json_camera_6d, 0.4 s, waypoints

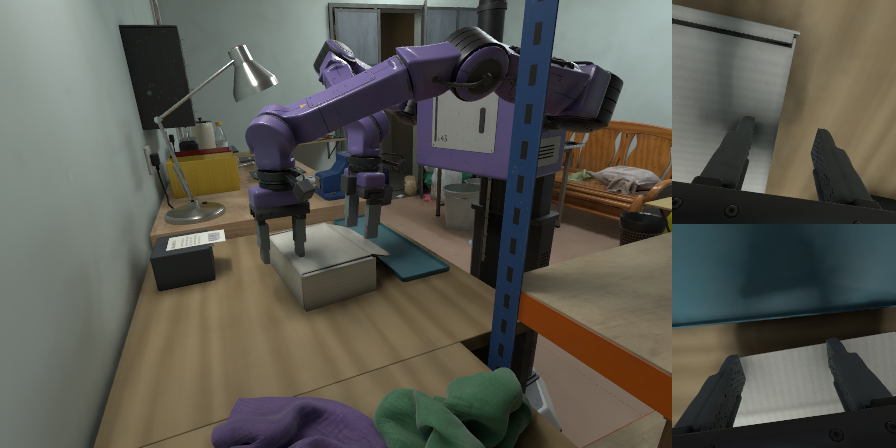R 54 6 775, -4 96 29, 43 28 -86, 76. L -97 51 647, 2 95 32, -90 15 -41, 54. Base. Camera 340, -6 -94 -33
{"right": {"position": [0.054, 0.006, 0.775], "rotation": [0.902, -0.093, 0.421, 0.430, 0.276, -0.860], "gripper": 0.076}, "left": {"position": [-0.097, 0.051, 0.647], "rotation": [0.435, 0.281, -0.856, -0.900, 0.152, -0.408], "gripper": 0.054}, "base": [0.000, 0.000, 0.000]}

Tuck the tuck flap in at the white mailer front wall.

{"right": {"position": [0.046, 0.025, 0.776], "rotation": [0.898, -0.041, 0.437, 0.431, 0.278, -0.859], "gripper": 0.076}, "left": {"position": [-0.096, 0.061, 0.650], "rotation": [0.435, 0.280, -0.856, -0.900, 0.148, -0.409], "gripper": 0.054}, "base": [0.000, 0.000, 0.000]}
